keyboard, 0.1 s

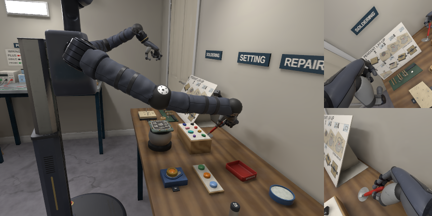R 308 371 904, -33 82 47, 79 -3 62, 4, tips 15 35 124, 23 53 125, 6 54 125, -10 43 56, -22 42 51. L -56 92 1308, 0 100 0, -99 0 -16, 19, tips 17 -23 106, 17 -70 107, 6 -43 74, -10 -40 66, -21 -39 60. Base. Camera 464, 1 31 95, 100 -3 0

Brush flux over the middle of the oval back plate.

R> a2 s3 x4 L> x1
